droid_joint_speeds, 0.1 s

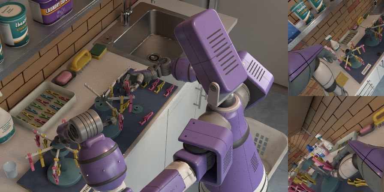R joints 40 47 -35 65 144 -56 -16, 505 -213 125, -12 97 -19, 99 13 2, 7, tips 15 36 124, 24 59 125, 6 58 125, -10 42 56. L joints 91 82 -29 101 102 -105 1, 329 399 449, 0 0 -100, -92 39 0, 90, tips 15 6 124, 23 -99 125, 6 -99 125, -10 -40 66. Torso joints 533. Base. Camera -263 1072 1477, 35 -65 -68, -88 -48 1

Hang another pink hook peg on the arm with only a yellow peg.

[-0.02, -0.55, 0.42, -0.44, -0.05, -0.35, 0.11, 1.00, 0.000, 0.000, 0.000, 0.000, 0.000, 0.000, 0.000, 0.000, 0.000, 0.000, 0.000, 0.000, -0.01, 0.01, 0.00, 0.01, 0.01, 0.01, 0.00, 0.06, 0.000, 0.000, 0.000, 0.000, 0.000, 0.000, 0.000, 0.000, 0.000, 0.000, 0.000, 0.000, 0.003, 0.000, 0.000, 0.00]
